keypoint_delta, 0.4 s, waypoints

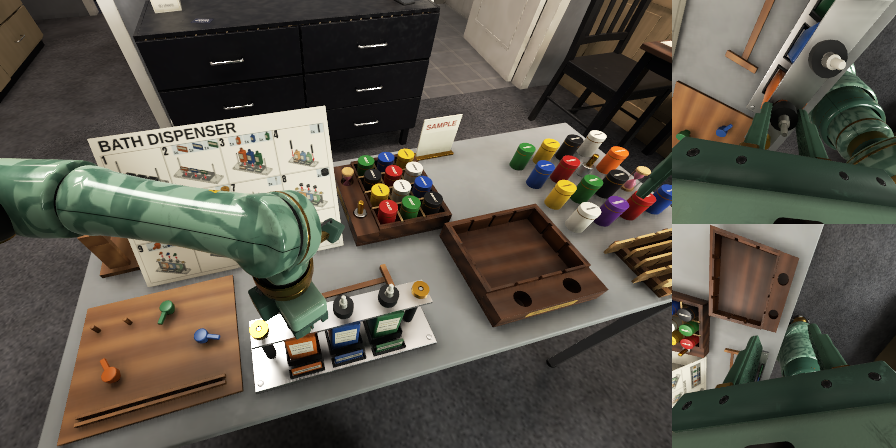R 423 282 264, -1 100 1, 71 1 -71, 59. L -60 452 186, 0 100 -1, 58 -1 -81, 31. Base. Head 0 51. Camera 592, 0 78 63, 100 0 0

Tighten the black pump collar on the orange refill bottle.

R500500500 L500500501462501501539501496 B500500500
